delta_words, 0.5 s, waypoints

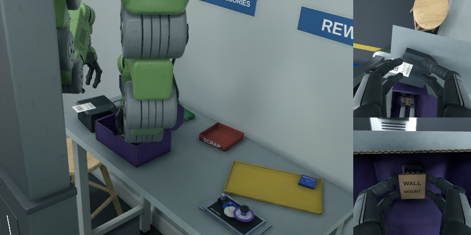R -108 735 1200, 0 100 0, -70 0 72, 61, tips 18 -38 147, 18 39 147, -18 39 147, -18 -38 147. L -293 642 1366, 0 100 0, 61 -1 79, 40, tips 18 28 147, 18 -28 147, -18 -28 147, -18 28 147. Base. Camera 1581, 2 48 87, 100 -5 0

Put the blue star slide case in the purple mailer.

R right 8 up 34 near 9 tipaway 0 open 4t500498500i500502500m500502500r500498500 L right 0 close 1t500500500i500500500m500500500r500500500 B500500500
